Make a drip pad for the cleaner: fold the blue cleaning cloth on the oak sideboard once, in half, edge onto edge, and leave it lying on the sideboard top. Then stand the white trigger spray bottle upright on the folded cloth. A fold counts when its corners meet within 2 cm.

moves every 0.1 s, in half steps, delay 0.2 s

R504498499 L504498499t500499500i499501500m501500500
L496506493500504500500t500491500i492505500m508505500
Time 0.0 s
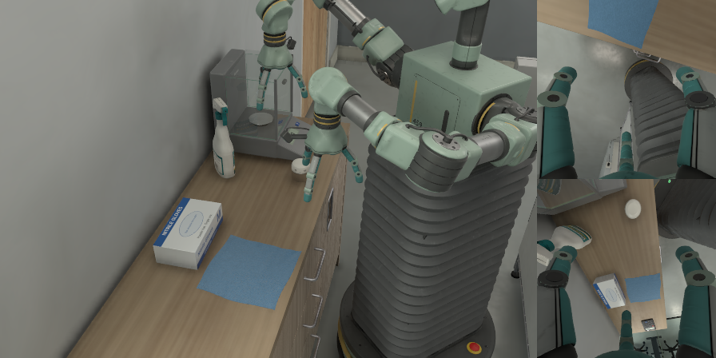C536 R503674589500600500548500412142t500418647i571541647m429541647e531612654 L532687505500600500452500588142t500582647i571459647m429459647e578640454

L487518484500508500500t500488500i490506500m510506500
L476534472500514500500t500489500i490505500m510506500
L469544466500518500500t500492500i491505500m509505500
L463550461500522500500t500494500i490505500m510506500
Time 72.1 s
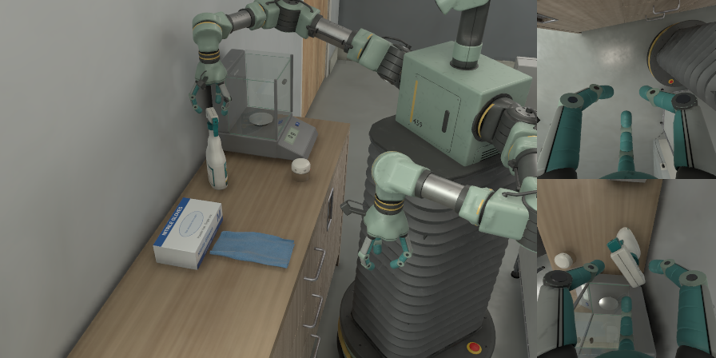C536 R457694605500600500425500566071t500457647i538522646m462522647e514636647 L561712463500600500492500600043t500529646i525485646m475485646e620653425

R498566498t500506500i496498500m504498500
R497544496t500506500i496497500m504498500
R497520496t500506500i496497500m504498500
Rt500506500i496498500m504497500
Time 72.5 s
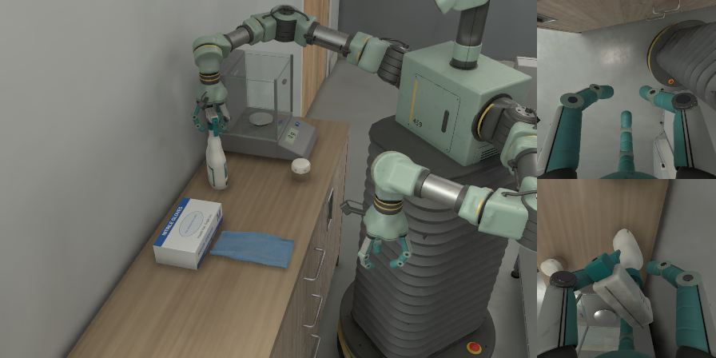C536 R456709605500600500424500566059t500464647i533519647m467519647e512644648 L561712463500600500492500600043t500529646i525485646m475485646e620653425

Rt500506500i496498500m504497500
R502498500t500506500i496498500m504498500
Rt500506500i496498500m504498500
Rt500506500i496498500m504498500
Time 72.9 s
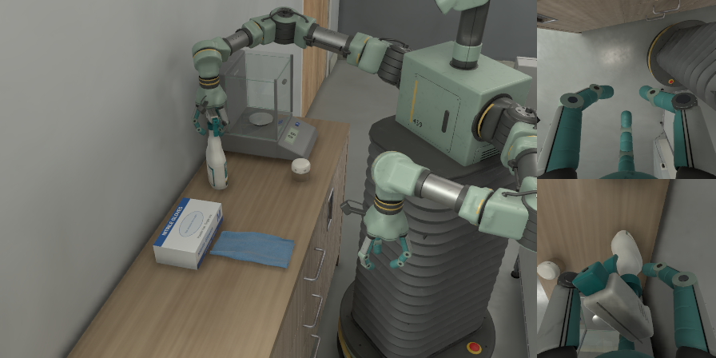C536 R455711605500600500425500566046t500472647i528516646m471516647e511645648 L561712463500600500492500600043t500529646i525485646m475485646e620653425

Rt500506500i496498500m504498500
Rt500506500i496498500m504498500
Rt500506500i496498500m504498500
Rt500503500i496497500m504497500
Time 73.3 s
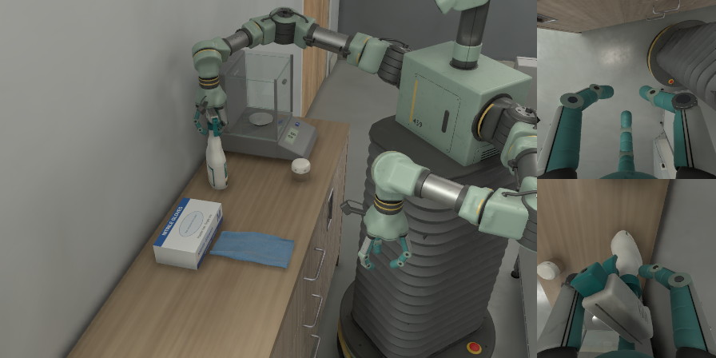C536 R455711605500600500425500566034t500480647i524514646m476514647e511646648 L561712463500600500492500600043t500529646i525485646m475485646e620653425

Rt500500499i496497500m504497500
Ri496497500m504497500
Ri499500500m504498500
Rt500502499i498500499m501500499
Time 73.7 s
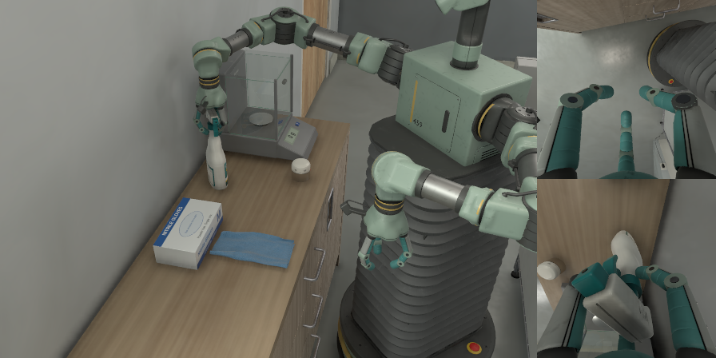C536 R455711605500600500424500566027t500481647i520511647m481511647e511646648 L561712463500600500492500600043t500529646i525485646m475485646e620653425

Rt500514494i485492492m515492492
Rt500522488i474485484m525486484
Rt500522488i473485483m526486483
Rm525486484
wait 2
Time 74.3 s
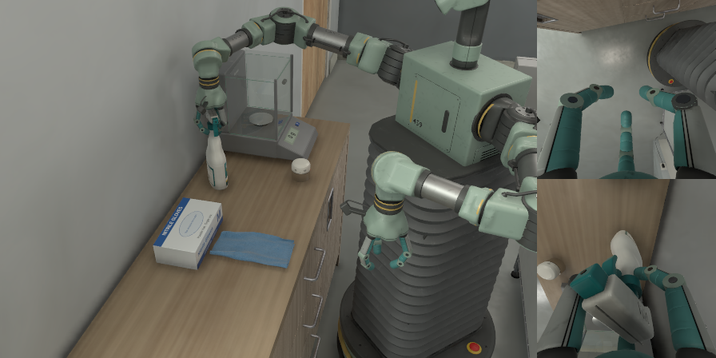C536 R455711605500600500425500566022t500483646i518510646m483509646e511646648 L561712463500600500492500600043t500529646i525485646m475485646e620653425

R502472498
R503446495500498500500
R503410487500490502500t500522488i472484482m527486482
R510382478500482502500t500524486i469483478m530484479
R520374459500474502500t500527483i467481474m533482475
R530384439500468500500t500528483i465480473m534481474
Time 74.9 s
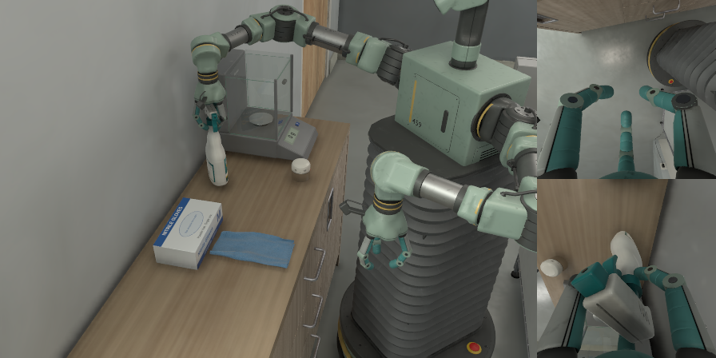C536 R455705604500600500423500564022t500484646i518510646m483509646e512642647 L561712464500600500492500600043t500529646i525485646m475485646e620653425

R540416414500464500500
R544446397500462500500
R548472386500462500500
R551486381500464500500
